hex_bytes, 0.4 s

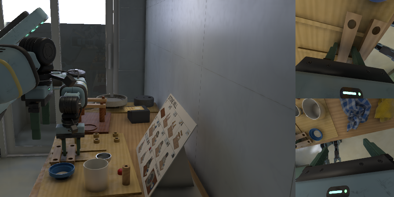R -285 280 761, -1 100 -1, 13 -1 -99, 110. L -306 527 1134, 0 100 0, -98 0 -19, 44. Base. Camera 1358, 1 24 97, 100 -3 0

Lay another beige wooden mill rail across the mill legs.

8008008008008008000007FF7FF807800800800FFF800800800
